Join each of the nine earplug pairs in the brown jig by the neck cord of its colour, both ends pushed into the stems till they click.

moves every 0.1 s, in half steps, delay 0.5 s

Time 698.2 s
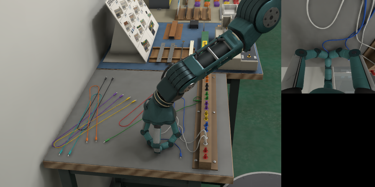C533 R505674433496597474576487436004t500490636i509505636m492505636e574585461

R499428496494514501500
R494420491486532502500
R489442482472558503500
R486472476459578499500
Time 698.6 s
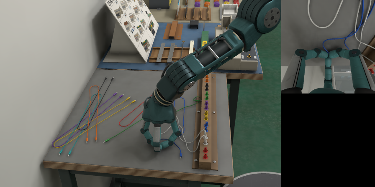C533 R505672433496597475576487436004t500490636i509505636m492505636e575585462

R484486476455588495500
R485488482454590491500
R487492492455590487500
R488494502459590483500
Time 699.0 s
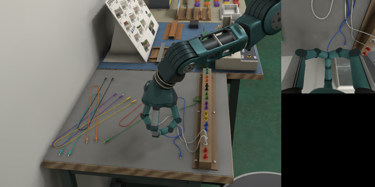C533 R504657432491595470568484429004t500490636i509505636m492505636e580588464

R490496514463592482500
R494498523466594481500
R501502532470594479500
R510504537474594476500
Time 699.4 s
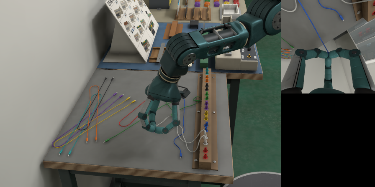C533 R501652427468583454514456411004t500490636i509505636m492505636e581588465

R523506541477594471500
R536510543481594469500
R546510543488594465500
R556510543494594463500
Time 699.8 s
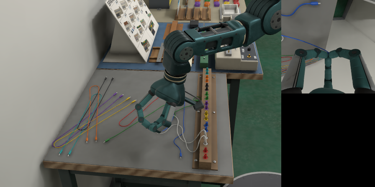C533 R498651429447576461452436440004t500490636i509505636m492505636e581588466

R567508539497594460500
R581504533501592457500
R592496527506590452500
R597494522510586450500
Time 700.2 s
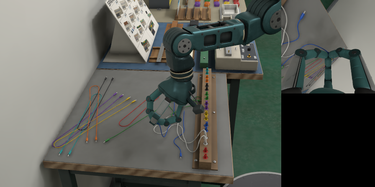C533 R502652437444581484419442492003t500490636i509505636m492505636e582589468

R594494517516578453500
R585500514519568458500
R556516509514544473500
R525528504508520487500
